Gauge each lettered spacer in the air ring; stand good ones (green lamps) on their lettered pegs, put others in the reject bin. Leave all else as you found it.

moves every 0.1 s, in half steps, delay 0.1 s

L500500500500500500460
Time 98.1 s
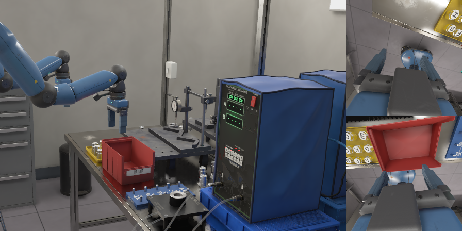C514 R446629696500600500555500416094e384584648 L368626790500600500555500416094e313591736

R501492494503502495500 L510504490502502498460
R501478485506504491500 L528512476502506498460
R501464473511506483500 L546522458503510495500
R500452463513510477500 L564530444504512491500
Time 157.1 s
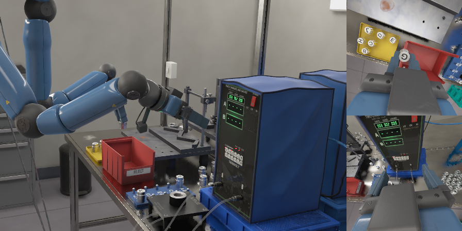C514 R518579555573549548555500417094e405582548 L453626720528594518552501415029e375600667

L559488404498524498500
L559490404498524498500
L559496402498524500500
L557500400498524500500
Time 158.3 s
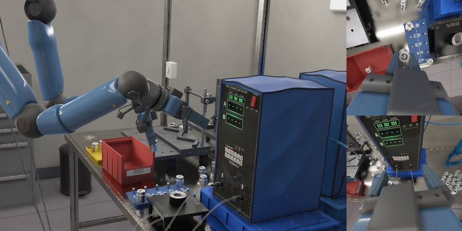C514 R518579555573549548555500417094e405582548 L488632654531595500498500400029e394598666

L544520397500526500500
L544518397498526500500
L543518395498524498500
L544518397500524498500
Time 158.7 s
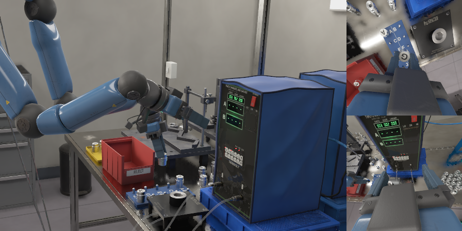C514 R518579555573549548555500417094e405582548 L497637632530595494479500402029e405595660

L542520399500526500500
L539524406498524500500
L533526415498520498500
L526524431500516498500
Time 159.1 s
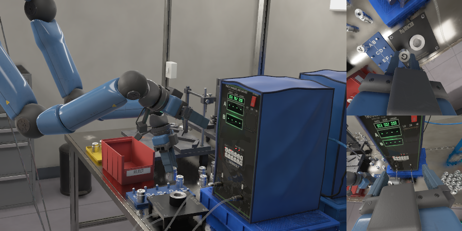C514 R518579555573549548555500417094e405582548 L506642611528595489463500407029e416589651

L521522446500514500500
L515516462500512500500
L509512476500508500500
L503506487
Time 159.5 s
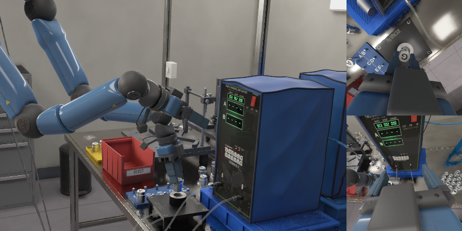C514 R518579555573549548555500417094e405582548 L509647602527595487455500411029e422585646

L501500496
hold
L500498500
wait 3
L498502500
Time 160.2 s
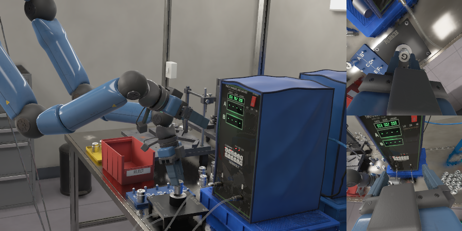C514 R518579555573549548555500417094e405582548 L510647602527595487455500411029e423585646

L498506500
L498508500
L500508500
L500508500
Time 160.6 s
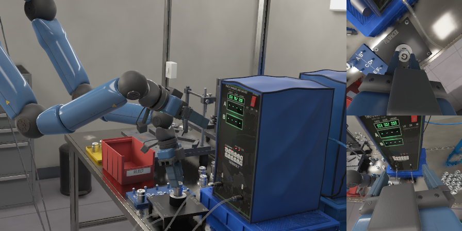C514 R518579555573549548555500417094e405582548 L510649602527595487455500411029e423584646

L500506500
L498508500
L498508500
L498508500
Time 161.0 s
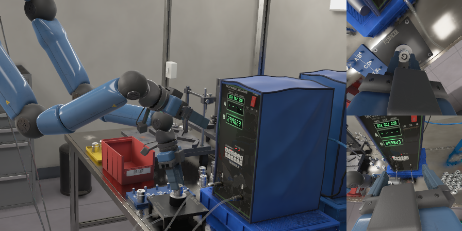C514 R518579555573549548555500417094e405582548 L510651602527595486455500411029e423584646

L498506500
L498506500
L498506500
L498504500
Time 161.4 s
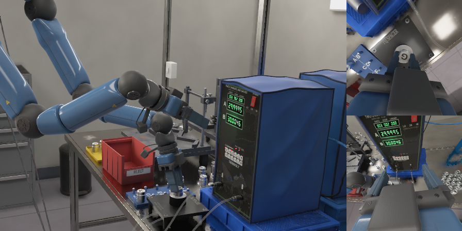C514 R518579555573549548555500417094e405582548 L510653602527595486455500411029e423584645

hold
hold
hold
hold
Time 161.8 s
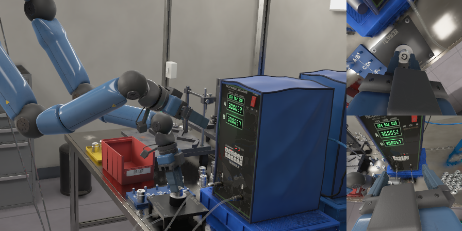C514 R518579555573549548555500417094e405582548 L510653602527595486455500411029e423584645

hold
hold
hold
hold
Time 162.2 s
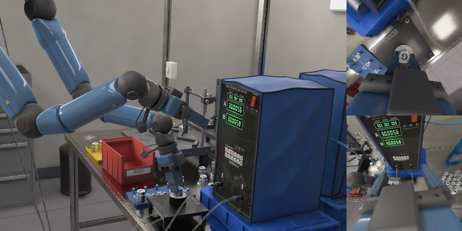C514 R518579555573549548555500417094e405582548 L510653602527595486455500411029e423584645

hold
hold
L498482500
L496462503
L487440517500500498500
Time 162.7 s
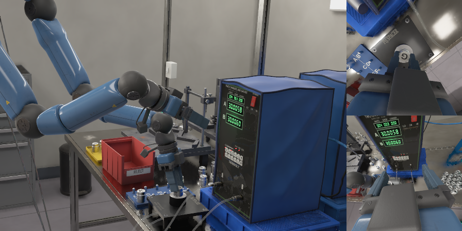C514 R519579555573549548555500417094e405582548 L510650602526595486455500411029e423585646

L473442538500498498500
L456460562498494498500
L444480581498490498500
L439504587500488498500
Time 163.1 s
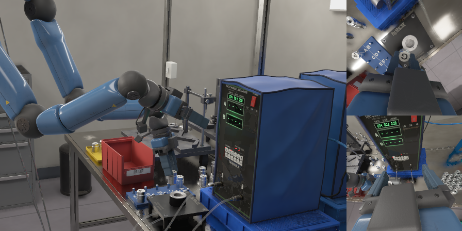C514 R518579555573549548555500417094e405582548 L501641614528595486458499409029e411592654

L439524587502488500500
L440540582500486502500
L443548577500486502500
L450550566502488500500
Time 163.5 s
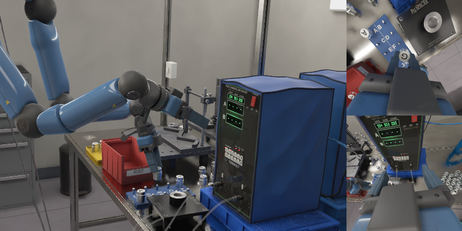C514 R518579555573549548555500417094e405582548 L488649633529595489468499405029e394598663

L458546552502488500500
L467536540500490500500
L477524527500494502500
L487514515500496502500
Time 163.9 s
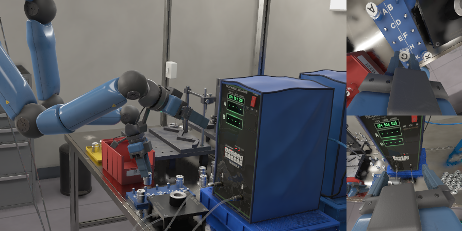C514 R518579555573549548555500417094e405582548 L480657642529595492474500403029e386599667

L495504505
L498500502
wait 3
L500500500
L500504500
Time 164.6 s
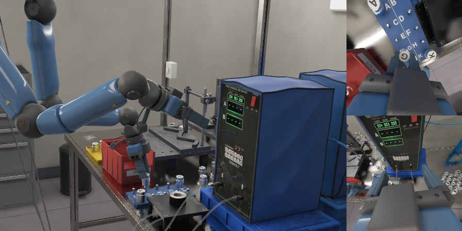C514 R518579555573549548555500417094e405582548 L480658643529595492475500403029e385599667

L500508500
L500508500
L498508500
L498508500
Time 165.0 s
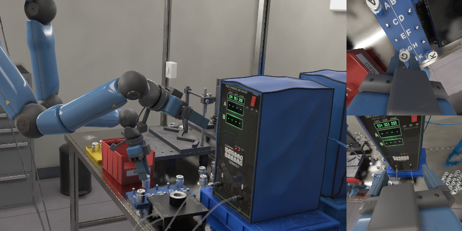C514 R518579555573549548555500417094e405582548 L480660643529595492475500403029e385599667

L500508500
L500508500
L500508500
L500508500
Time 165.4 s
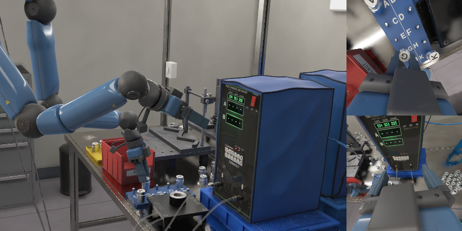C514 R518579555573549548555500417094e405582548 L480663643529595492475500403029e385599667

L500508500
L500508500
L498508500
L498508500
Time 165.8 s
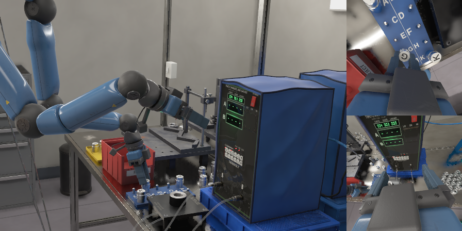C514 R518579555573549548555500417094e405582548 L480665643529595492475500403029e386599667

L500506500
hold
hold
hold
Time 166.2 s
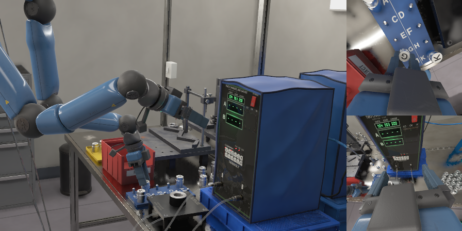C514 R518578555573548548555500417094e405582548 L480665643530595492475500403029e386599667

L500504500500500500510
L500502500
L500500500
hold
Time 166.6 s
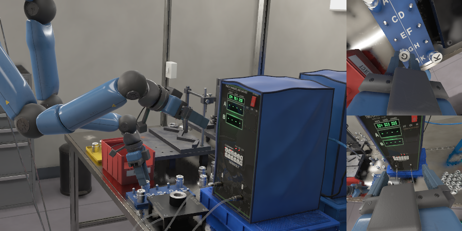C514 R518579555573549548555500417094e405582548 L480665643530595492475500403029e385599667

L500498500
L500494500
L498480500
L498464502
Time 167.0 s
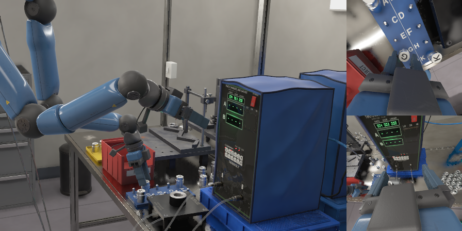C514 R518579555573549548555500417094e405582548 L480664643530595492475500403039e385599667

L498448511500496500500
L496434521500490500500
L492424539500484500500
L489416555500478500500
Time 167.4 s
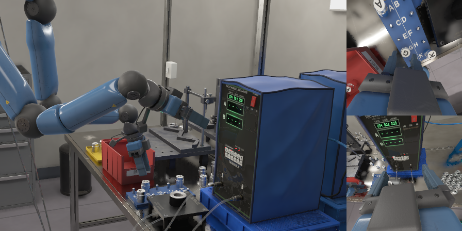C514 R518579555573549548555500417094e405582548 L479651646530595494480500402039e383599668

L484420571500474502500
L478432582500470502500
L472450592500468502500
L468466599502468502500
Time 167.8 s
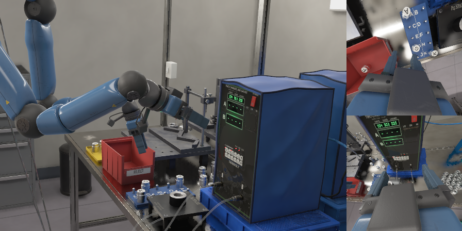C514 R518579555573549548555500417094e405582548 L475635662531595499501499400039e379600668

L463482604502468502500
L459494605500468502500
L456502603500468502500
L456506603500470502500
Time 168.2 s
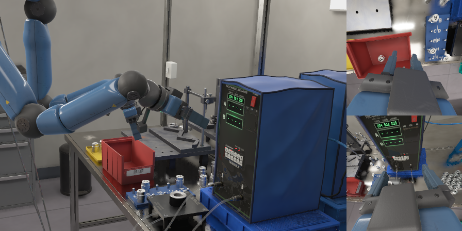C514 R518579555573549548555500417094e405582548 L467632685529596506524499403039e374600668

L454506604501470504500
L452504602501468504500
L450504601502468502500
L447504599502470502500
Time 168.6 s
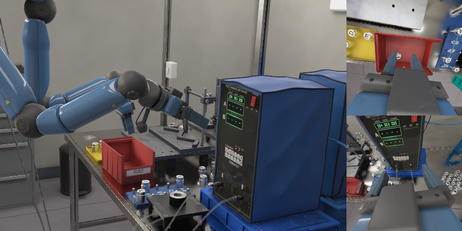C514 R518579555573549548555500417094e405582548 L457633707525596512546499411039e373599666

L443506598500468502500
L440512594500468502500
L437524589502468502500
L434534585502466500500
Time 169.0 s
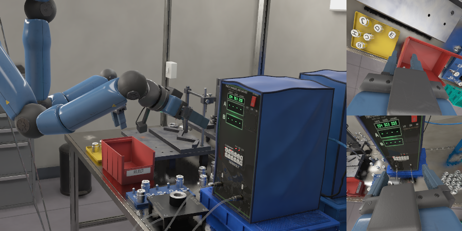C514 R518579555573549548555500417094e405582548 L444635728521596517566499424039e375600666

L433544580502468500500
L432550574502468500500
L430556568504468499500
L432560563504470501500
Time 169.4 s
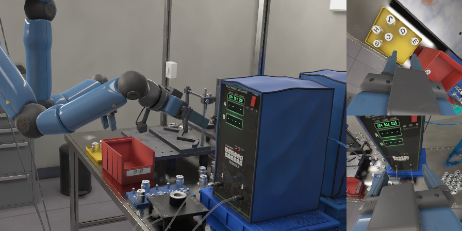C514 R518579555573549548555500417094e405582548 L430644745517596522582499443039e376600665

L436556556504472501500
L443548549504476499500
L454538536504482499500
L468528525502486500500
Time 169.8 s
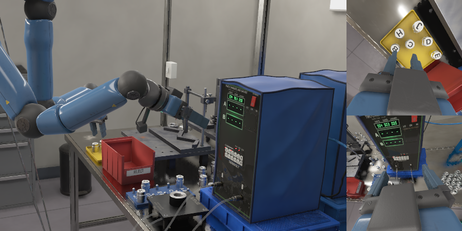C514 R518579555573549548555500417094e405582548 L416656756513595527591499459039e377600667

L482516514
L491506506502496502500
hold
L500500500500500500500
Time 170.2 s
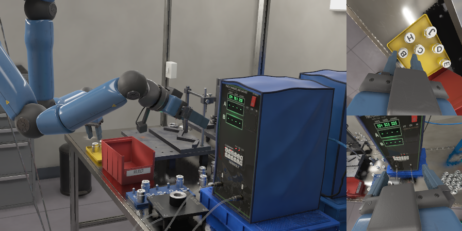C514 R518579555573549548555500417094e405582548 L413659759511595529594500465039e378600667

hold
hold
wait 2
L500514502
L500526502
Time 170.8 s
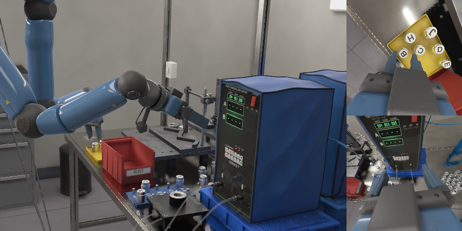C514 R518579555573549548555500417094e405582548 L413659759511595529593500464039e378600668

L498530502
L498530502
L500524500
L500514500
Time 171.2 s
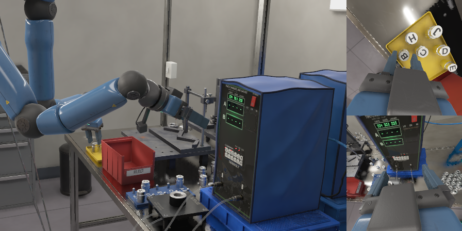C514 R518579555573549548555500417094e405582548 L413666759511595529593500464039e378600668

L500506500
hold
L500500500
L500500500500500500461
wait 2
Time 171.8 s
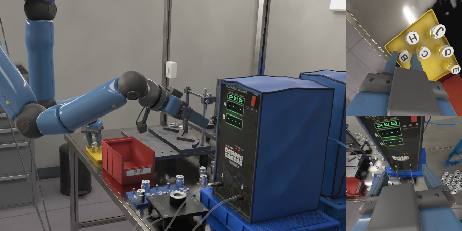C514 R518579555573549548555500417094e405582548 L413667759511595529593500464039e378600669

hold
hold
hold
hold
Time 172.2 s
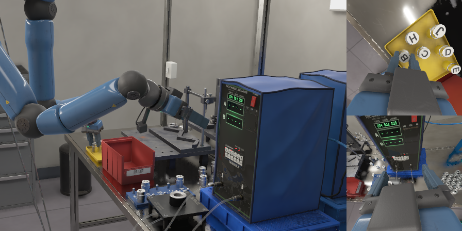C514 R518579555573549548555500417094e405582548 L413667759511595529593500464029e378600669

hold
L500484500
L500466500
L500446500
L501432496
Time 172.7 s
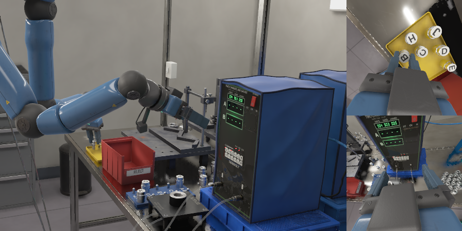C514 R518579555573549548555500417094e405582548 L413661759511595529593500464029e378600668

L519426482500508500500
L540428465498516500500
L555432450498520500500
L565438439498524500500
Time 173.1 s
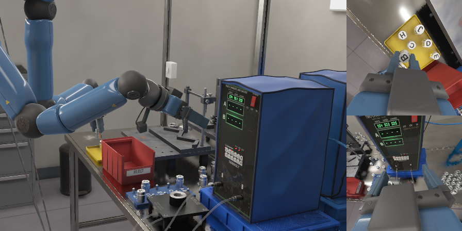C514 R518579555573549548555500417094e405582548 L421645752513595527590500455029e377600666

L568442435498526500500
L570446432498526500500
L569450430498526500500
L569454428498528500500
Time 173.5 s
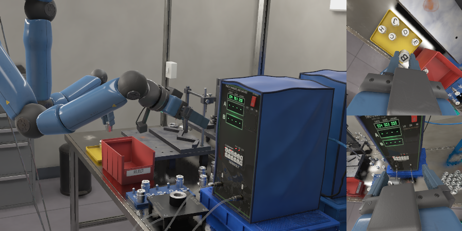C514 R518579555573549548555500417094e405582548 L436633737517596523579501439029e376600666

L567460422498528500500
L569466418498528500500
L566474415500528498500
L563482411500530498500
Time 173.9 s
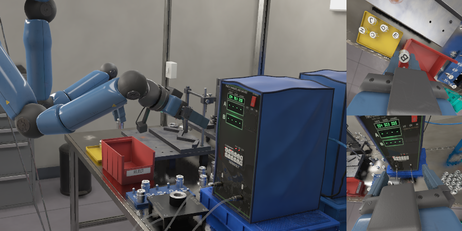C514 R518579555573549548555500417094e405582548 L450626720521596519565501424029e376600667

L560490406500530498500
L557496404500528498500
L556502405500528498500
L553504403498528498500
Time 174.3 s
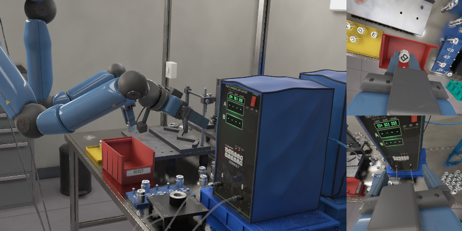C514 R518579555573549548555500417094e405582548 L463625699525596514547501412029e378600668

L555506403498528498500
L555508403500528498500
L553508403500528498500
L553508401500528500500
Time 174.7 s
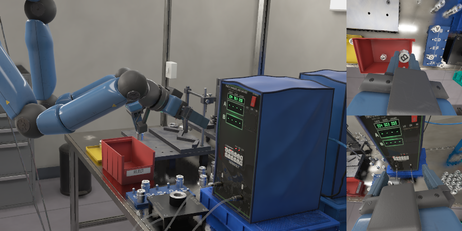C514 R518579555573549548555500417094e405582548 L475627678528595509527500404029e384599669

L553508401500528500500
L551510401498528498500
L551512401498528498500
L549514402500528498500
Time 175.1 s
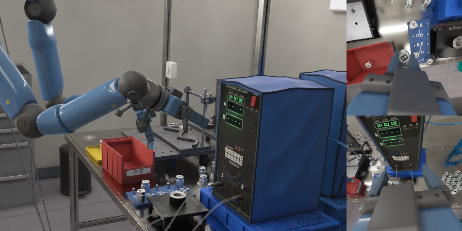C514 R518579555573549548555500417094e405582548 L486629656530596502507500400029e394598666

L546516400500528500500
L546518400498528500500
L544520401498528498500
L543524401500528498500
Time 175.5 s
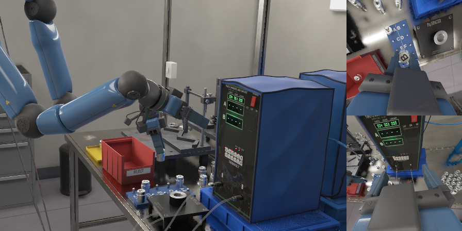C514 R518579555573549548555500417094e405582548 L496634635529596496486500401029e404595660

L541528402500528498500
L539530404500528498500
L535530413498524498500
L531530424498522500500
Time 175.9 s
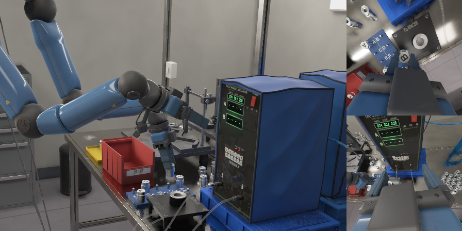C514 R518579555573549548555500417094e405582548 L505641614529595490467500406029e415590652

L526528437500518500500
L520522451500514498500
L513516465500512498500
L510512478500508500500
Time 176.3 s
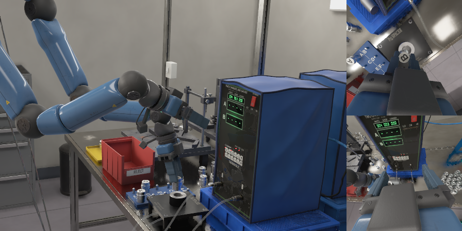C514 R518579555573549548555500417094e405582548 L509646603527595487456500410029e422585647

L503506487
hold
L500498498
L500498500
hold
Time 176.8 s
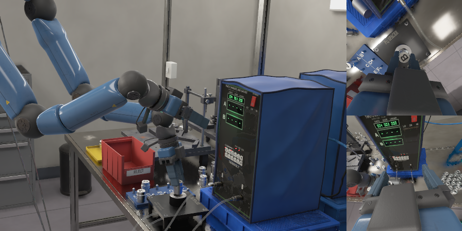C514 R518579555573549548555500417094e405582548 L510647601527595487455500411029e423584645

hold
L500500500
L500504500
L500506502
L500506502
L500508500
